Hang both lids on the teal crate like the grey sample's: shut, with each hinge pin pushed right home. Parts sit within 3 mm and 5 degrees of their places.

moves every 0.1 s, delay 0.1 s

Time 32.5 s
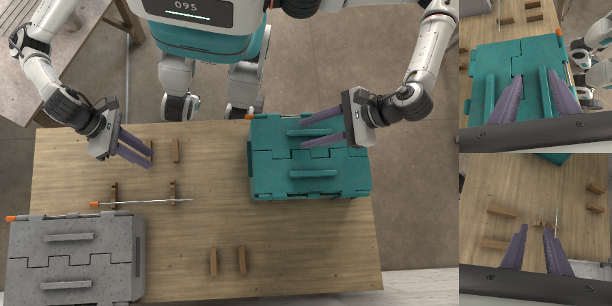C576 R444747301556578471503463407028e367724379 L549725313432573497496500600046e620681383

R453509476494501502500 L510496460500500502500
R455511476495500503500 L509497464
R458512477496500502500 L508498473
R462514479497501501500 L505499482
R466517482498501501500 L502499492
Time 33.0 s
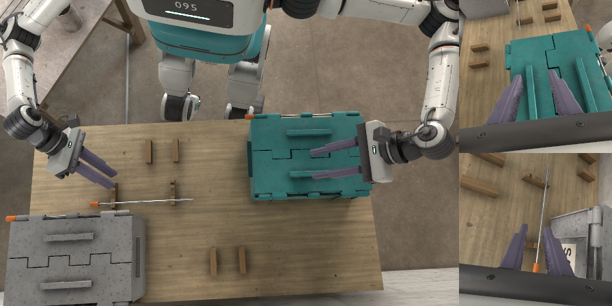C576 R419752288553576463504455411028e364721383 L554723294430571498497500600046e618680368

R469517483 L501500497500500501500
R476515486
R483511490 L500501500500500500500
R492506495
R498502499
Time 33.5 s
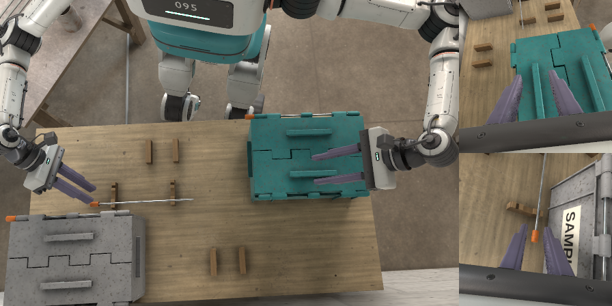C576 R405760281553576462504453412028e365721380 L554723293429571498497500600046e618680367

hold
hold
R501506496 L496506500
R502512492499500501500 L493514500
R503514491 L491518500
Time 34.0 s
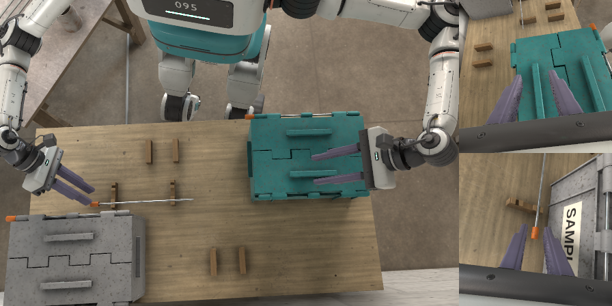C576 R406762280552576462504453412028e366722379 L553725293429571498497500600046e618680367

R503514493 L491517500499500500500
R503512493500501500500 L492515500
R502511494 L494513500
L497508499
hold
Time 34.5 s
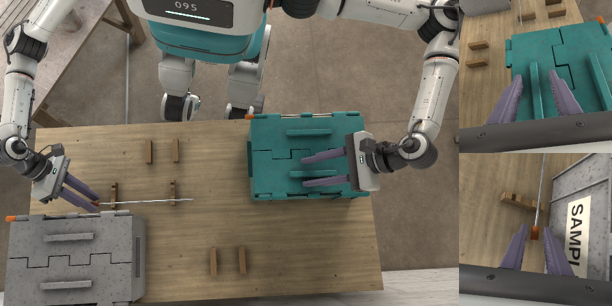C576 R407769276551577461504453412028e369724377 L549733293429571497497501600046e618680366

hold
hold
R500501500500500500472 L500500500500500500460
L500500500500500500460
L500500500500500500460
hold
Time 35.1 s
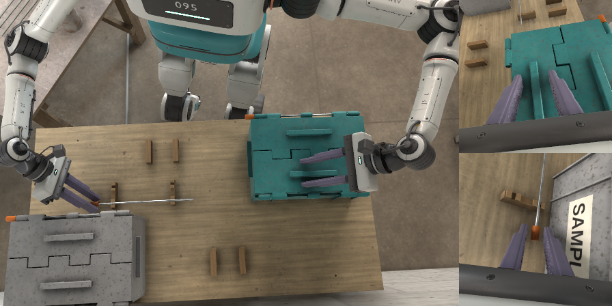C576 R407769276551577461504453412018e369724377 L549733292429571497497501600038e618680366

L500500500500500500472
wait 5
L500500501
hold
hold
R500490502
R501481504
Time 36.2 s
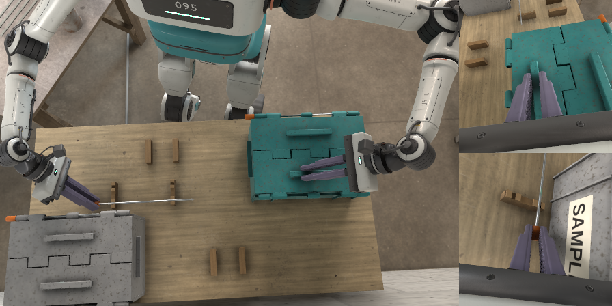C576 R407767276551577461504453412013e368723377 L549733292429571497497501600013e618680366

R507474505e497496501
R516471505
R529469503
R538469501
R543469500
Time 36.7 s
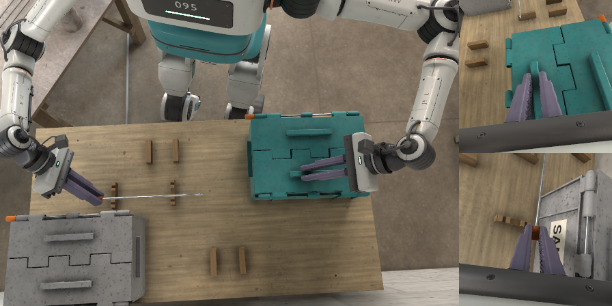C576 R419752278551577461504453412013e368721375 L549733292429571497497501600013e618680366

R543470500500501499500
R539475499
R534480498
R530487497
R526494496
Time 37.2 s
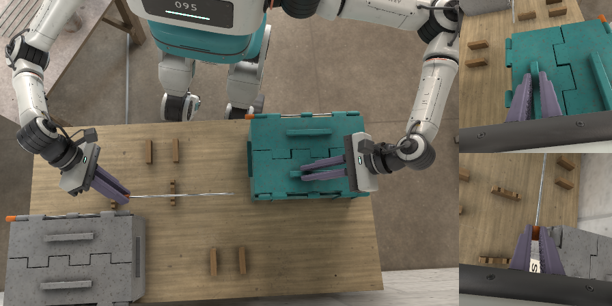C576 R439739277551577461503453412013e374719365 L549733292429571497497501600013e618680366

R522498495e514504488
R518499495
R510500497
hold
R500499500
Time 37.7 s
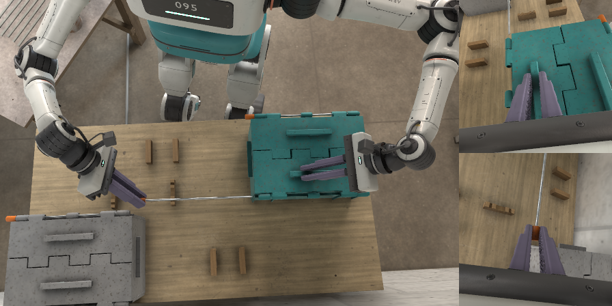C576 R447739275551577461503453412013e379720360 L549733292429571497497501600013e618680366

R500499501
R501499501
R505500500 L500502501
R509499500 L500503501
R510499500500501500500 L500504501
R510499501
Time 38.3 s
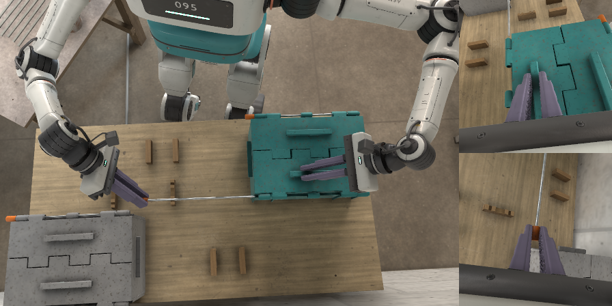C576 R449739275551577460503453412013e380720359 L549733292429571497497501600013e618680366

R510500500
R509500500
R509500500
R510500500
R509500500
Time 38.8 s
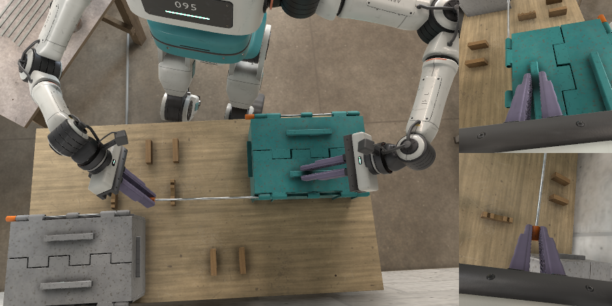C576 R454739275550577460502453412013e382720358 L549733292429571497497501600013e618680366

hold
hold
hold
R507500500
R513500500
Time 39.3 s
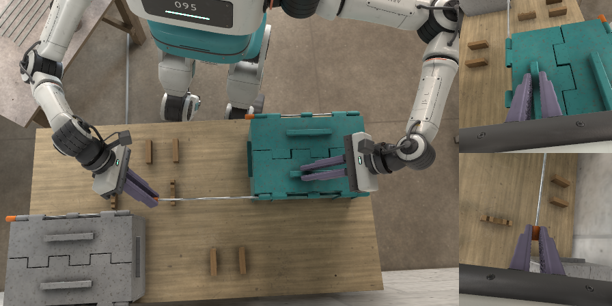C576 R455739275550577460502453412013e383720357 L549733292429571497497501600013e618680366

R519500500
R525500501
R532500501
R537500501500499499500
R540500501
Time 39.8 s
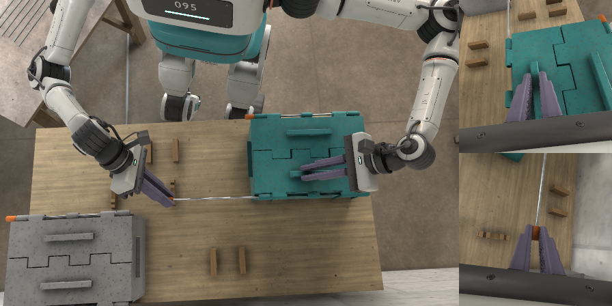C576 R468739275550577460503453412013e390720352 L549733292429571497496501600013e618680366

R541500502e526503488
R541500502e528503489
R542500502
R542499502
R541499502
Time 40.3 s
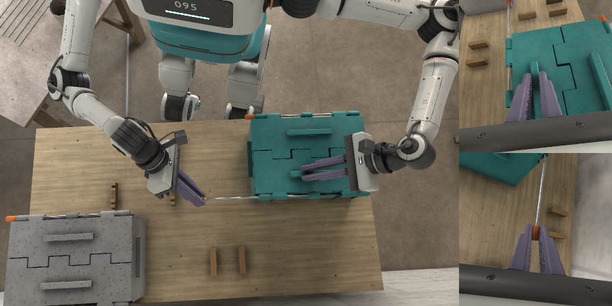C576 R488739276550577461503453412013e403720346 L549733292429571497496501600013e618680366

R541499502
R541499502
R541499502
R540499502
R534500502e526499497
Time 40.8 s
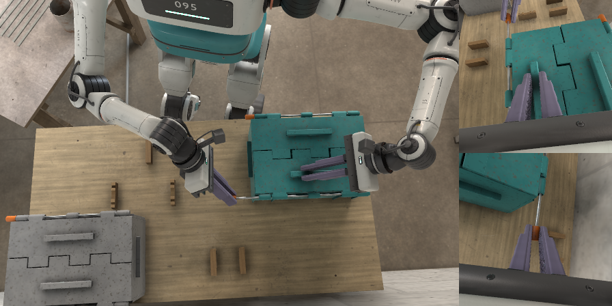C576 R508739277550577461503453412013e417718341 L549733292429571497496501600013e618680366

R525499501e520501499
R515499501
hold
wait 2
R503500500500500499510
hold
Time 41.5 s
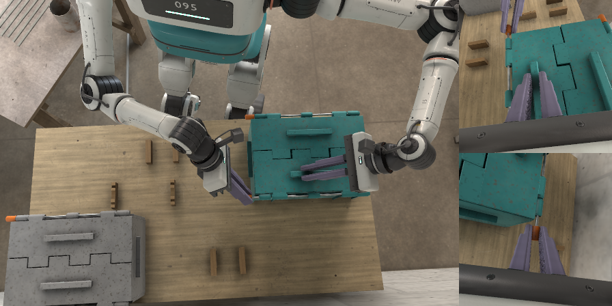C576 R514739277550577461503453412013e423718341 L549733292429571497496501600013e618680366

hold
hold
R495500500
R485500500
R478500499
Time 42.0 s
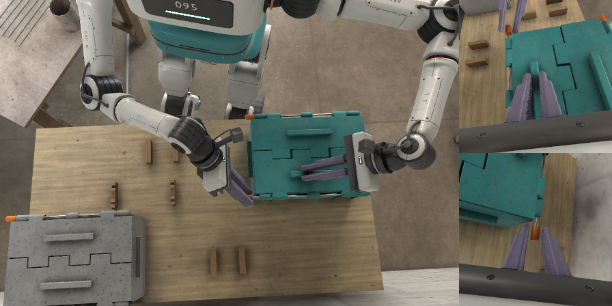C576 R512738277551577460503453412023e421718341 L549733292429571497496501600013e618680366

R477501499
R483501499
hold
R499500500
hold
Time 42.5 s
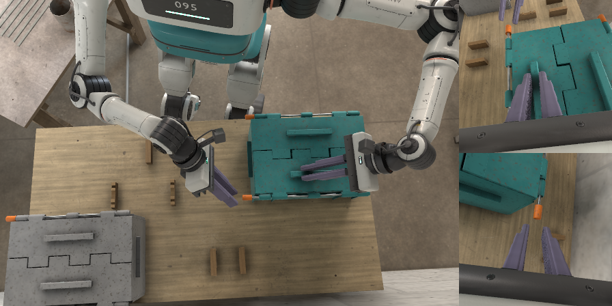C576 R505739277551577461503453412023e415719342 L549733292429571497496501600013e618680366

R500500500500500500477
hold
hold
hold
hold
hold
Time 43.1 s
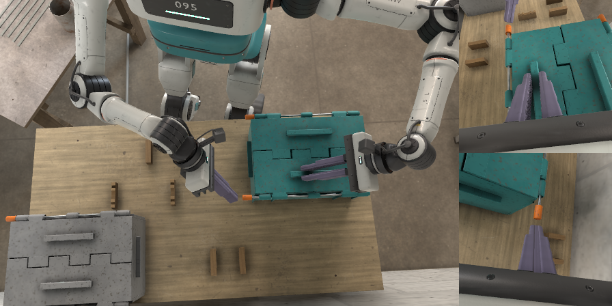C576 R505739277551577460503453412000e415719342 L549733292429571497496501600013e618680366

R503500500
R507500500
R510500500
R511500500
R511500500
R513500501
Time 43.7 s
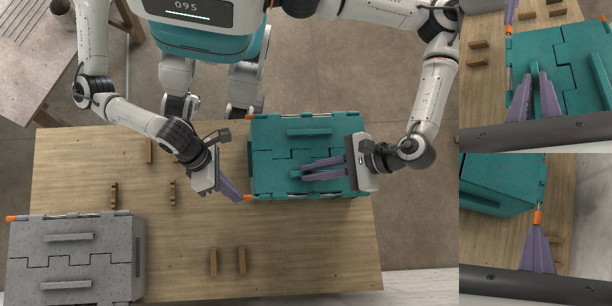C576 R509739277550577460502453412000e418718341 L549733292429571497496501600013e618680366

R514500501
R514500501
R511499501
R508499502
hold
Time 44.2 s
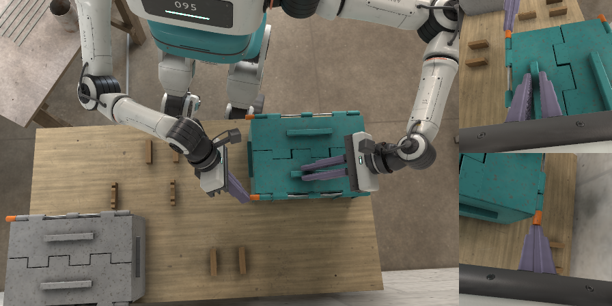C576 R513739277550577460502453412000e421717341 L549733292429571497496501600013e618680367

hold
hold
R502498501 L497502501
R497497501 L497500501500500500533
R489496501
R481494502500500500540e487504503 L498499501
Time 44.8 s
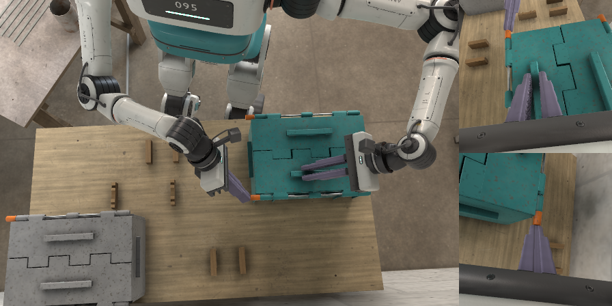C576 R512738277551577460503453412000e419718341 L549733292430571496496501600013e618680367

R477489505500500500540
R477484508500500500540
R479481511500500500540
R481479514500500500540
R483478514500500500540
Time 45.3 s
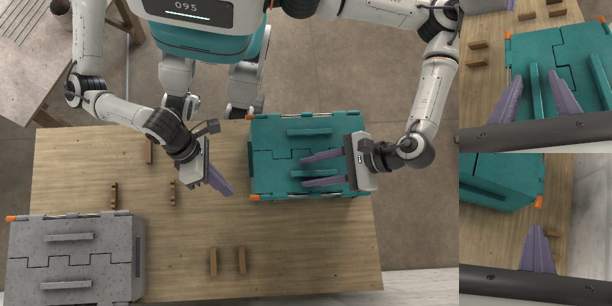C576 R500730281551576460502452412012e410717342 L549733293429571497496501600046e618680367

R484479513501500500523 L500499500
R486483511 L500491500
R489485509 L501480502
R492489507 L503469509
R495493505 L506462516
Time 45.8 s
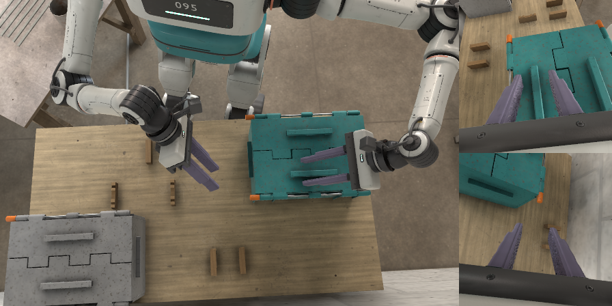C576 R492720288551576460502453412046e405714341 L549727293430571496496501600046e619680369

R498497503 L508461522
L508463524
R500500500e500499500 L506471520e502504512
Re502502501 L504481514
L502491507
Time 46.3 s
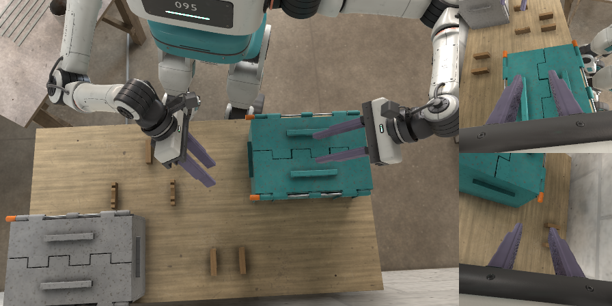C576 R491719289551577460502453412046e405714342 L553708304430571496496501600046e620681377

L501498502501501500500
hold
hold
hold
hold
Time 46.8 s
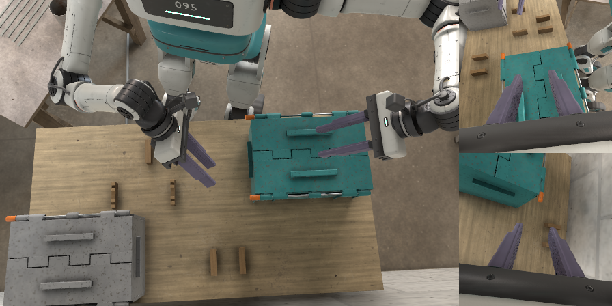C576 R491719289551577460502453412046e405714342 L553707305430571497497501600046e620680377

hold
hold
hold
hold
hold
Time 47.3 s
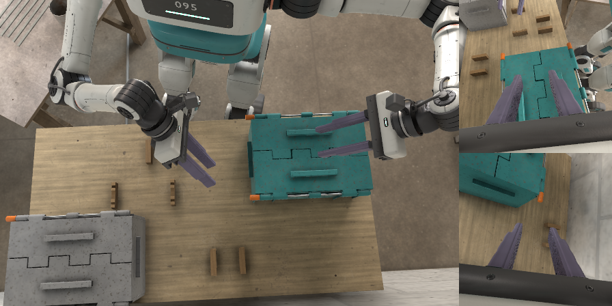C576 R492719289551577460502453412046e405714342 L553707305430571497497501600046e620680377

hold
hold
hold
hold
hold
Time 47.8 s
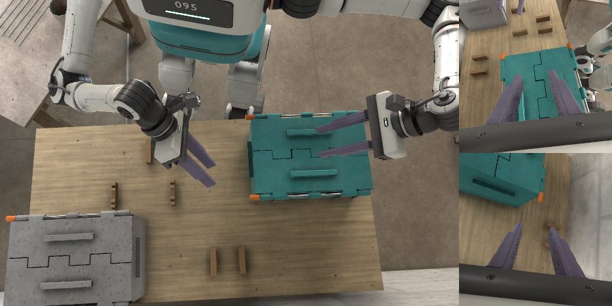C576 R492719289551577460502453412046e405714342 L553707305430571497497501600046e620680377

done
